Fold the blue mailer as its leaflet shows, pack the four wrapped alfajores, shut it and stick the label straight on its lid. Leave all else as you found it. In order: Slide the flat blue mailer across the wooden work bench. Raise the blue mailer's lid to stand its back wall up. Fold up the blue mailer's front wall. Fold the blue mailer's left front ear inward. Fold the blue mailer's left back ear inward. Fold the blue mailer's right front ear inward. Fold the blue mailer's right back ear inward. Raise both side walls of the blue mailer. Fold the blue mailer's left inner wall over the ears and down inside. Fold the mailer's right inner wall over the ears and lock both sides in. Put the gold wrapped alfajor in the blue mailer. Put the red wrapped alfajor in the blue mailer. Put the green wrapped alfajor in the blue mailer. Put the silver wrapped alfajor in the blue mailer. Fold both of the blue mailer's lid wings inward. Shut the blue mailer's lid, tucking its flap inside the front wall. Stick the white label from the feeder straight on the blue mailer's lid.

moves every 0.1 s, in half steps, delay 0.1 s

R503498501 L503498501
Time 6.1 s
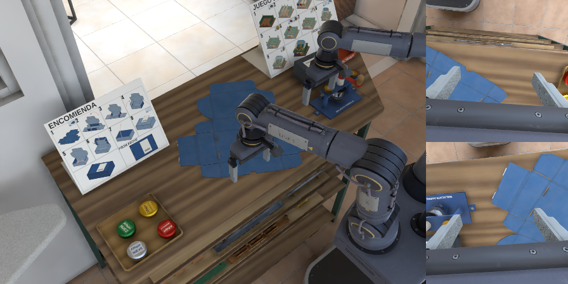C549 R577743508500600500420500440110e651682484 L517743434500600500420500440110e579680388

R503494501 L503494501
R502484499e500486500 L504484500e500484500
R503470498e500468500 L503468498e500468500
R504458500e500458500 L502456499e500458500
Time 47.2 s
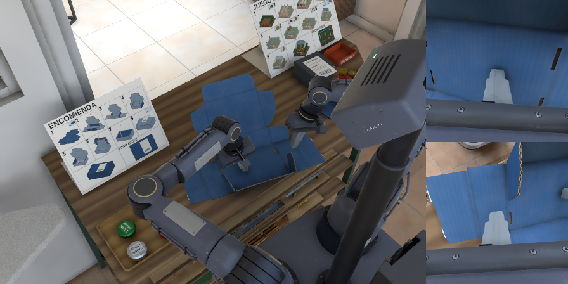C549 R556774481475596491409474468000e647709470 L515786467527596510410528468000e448729402

R480492597501500502500e463518532
R470494596e451516538
R467500587e446518538
R473522559e460528530
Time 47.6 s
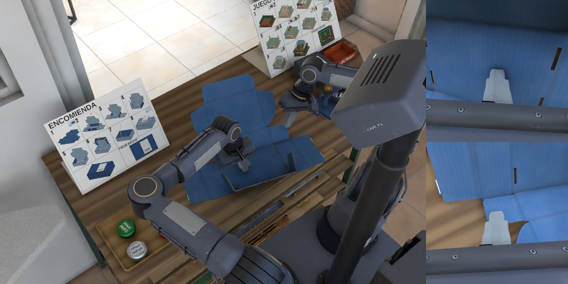C549 R552772506474596490409472468000e639713477 L515786467526596510410528468000e448729402

R486546527e480532517
R494550509e495530508
R500536496503502501500
R508512479503502505500
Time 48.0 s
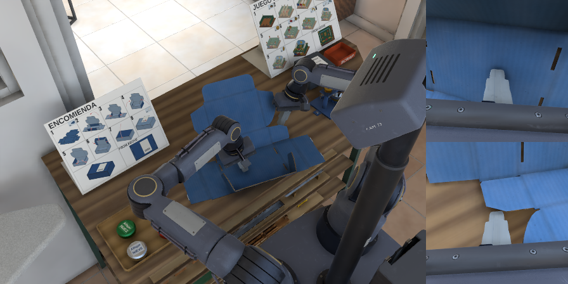C549 R549781512474596491409473468000e633719481 L515786467526596510410528468000e448728402

R514488465503502508500
R514474458501500502500
R506472454499498494500
R490472450497498492500e491476501
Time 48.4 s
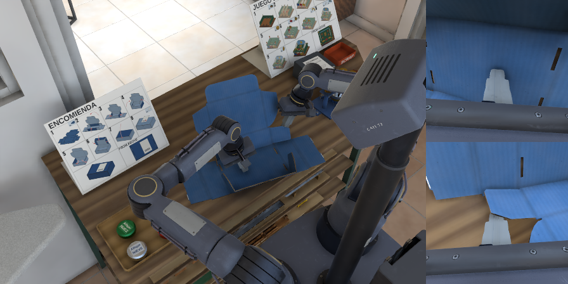C549 R551780506471596492410471469000e639717478 L515786467526596510410528468000e448728402

R476472447e486482504
R468478445499500498500e481484507
R460486447e472488512
R452496461e461496520
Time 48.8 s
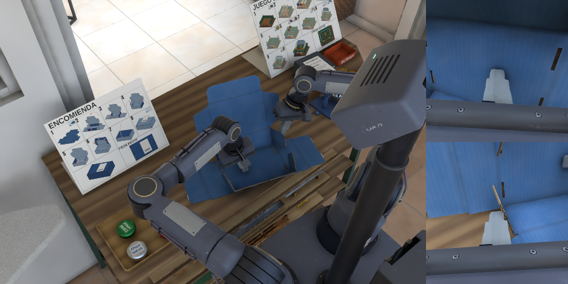C549 R546774494475597491409474469000e637712478 L515786467526596509410528468000e448729402

R447506476e452506525
R450516488e452514525
R456522497e462518522
R469520500e472516515
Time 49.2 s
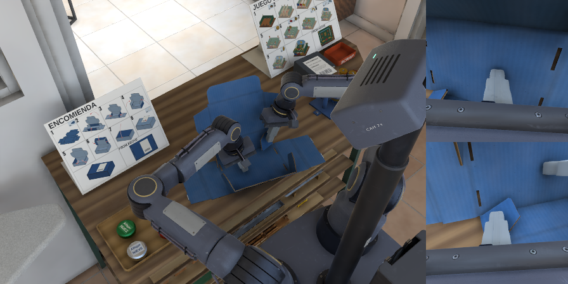C549 R537776490476597491409474469000e628712483 L515786467526596509410528468000e448728402

R484512501 L499500498
R513490499 L493478497498502504500
R543472497 L486450497498502508500
R567472510e558484471 L478414495498504508500e505448497
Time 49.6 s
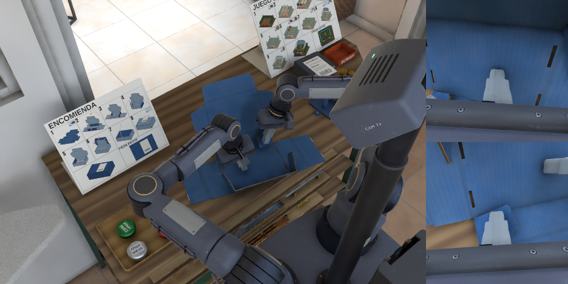C549 R534778490475596491409474469000e625714484 L515784467526596508409527468000e449727402

R578482522e560494468 L464398492498504508500e497444488
R571492515501498494500e548492470 L435412482498504508500e481452469
R560498498504496491511e533488477 L409442472498504508500e471464450
R562502490505494490500 L388470464498504508500e461480437
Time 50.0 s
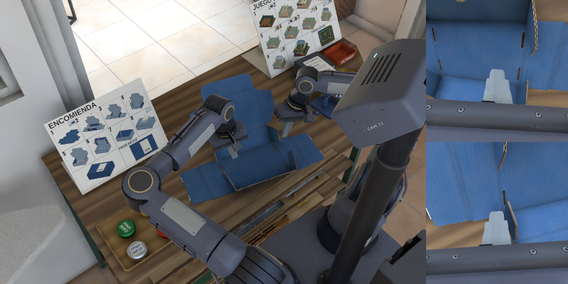C549 R550774493477597492409476467000e638711477 L504764464519598506407520470000e447716399

R570506487505494490534 L386496460498504508523e460498435
R570516480504496488500 L394528458496504509500e463514441
R564524474504496488540 L413556458496502509540
R550526474505496490535 L441572466496502509540
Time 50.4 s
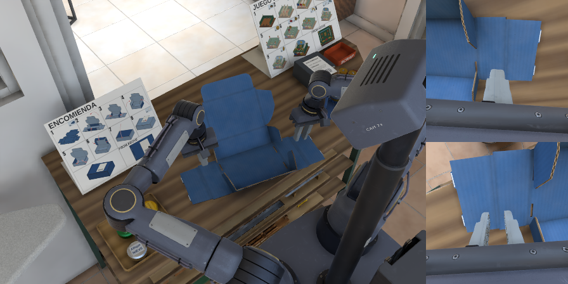C549 R565777490485599494408484464029e646708470 L480766456513599504405514473000e439714385

R532524475504496491540 L470572474498504508540
R518520479503494489529 L487560482498504508540e494526494
R509516485504494491500 L493544488498504508540e497520499
R505508492503498493500 L497524492499502506538e500512504
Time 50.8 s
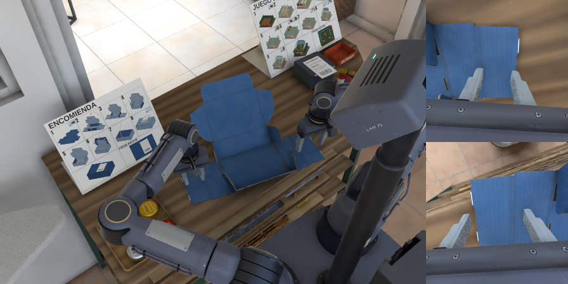C549 R571782486493600497409492459080e649706467 L474780451507600502403507475049e436719380

Le500502500
hold
hold
hold
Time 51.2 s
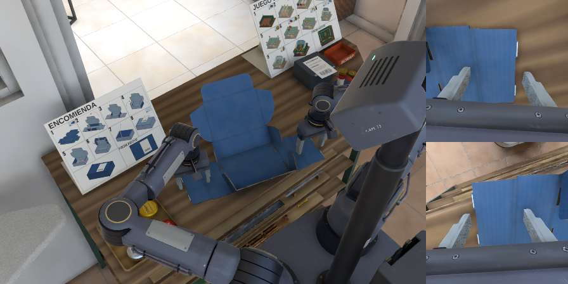C549 R572783485495600498409494459080e648705468 L474783451505600502403506476080e436720380

hold
L499498498
R500500496
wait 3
R496512509500496500500 L505510497500496500500
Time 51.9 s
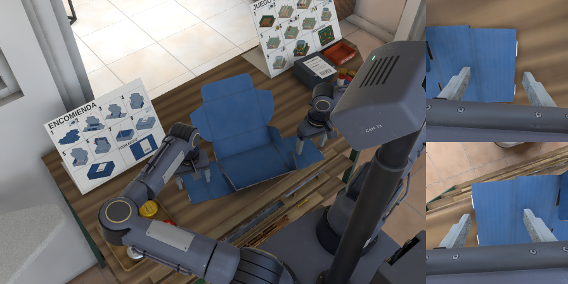C549 R572783485495600498409494459080e648705468 L474782451505600501403506476080e436720380

R495522519500492500500 L508522495500494500500
R496520512 L508522497500496500500
R496512500 L504512500
R492504495 L507504500
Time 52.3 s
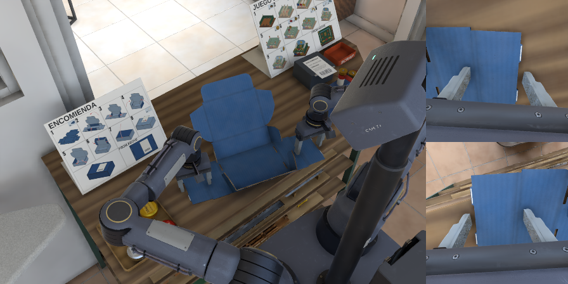C549 R571786488495600497410494456080e647708470 L475786451505600501404505473080e436722380

R489504493e495510510 L511500503
R486502492e496512509 L511500503e503508508
R489500493500500504500 L507500500503500501500
R491494496508500509500 L503492501512498500500
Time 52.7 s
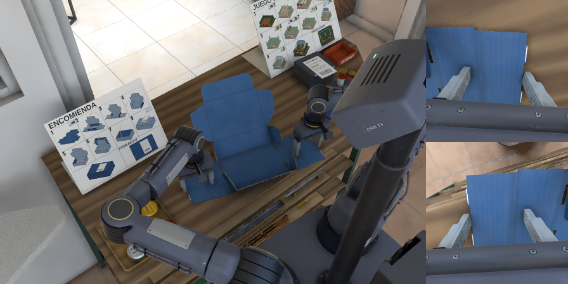C549 R570787487496600498410496456081e646709471 L476786451505600501404505473080e436722382

R490484499515500517494 L502482503522498498494
R489470502527502525500 L503468508537498498500
R488456507536504534486e556492442 L504456514548496501485e479498435
R480444510539514540500e556500439 L507444522554486497500e482504436
